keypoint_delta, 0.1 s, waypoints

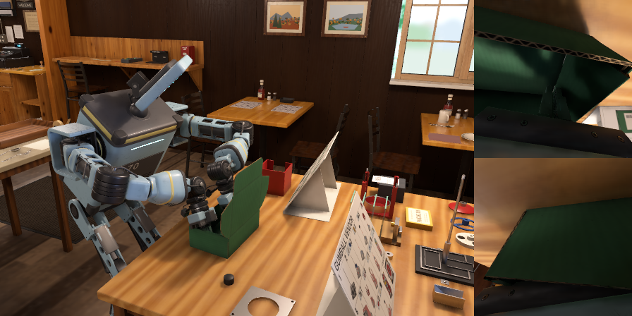R -81 739 1153, 32 86 -39, 45 22 86, 5. L 24 718 1306, 40 91 -7, 47 -14 87, 5. Base. Camera 759, 0 34 94, 100 -1 0

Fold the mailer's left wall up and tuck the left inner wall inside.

R497522496502497496507499503 L507509508509496500506497492 B500500500
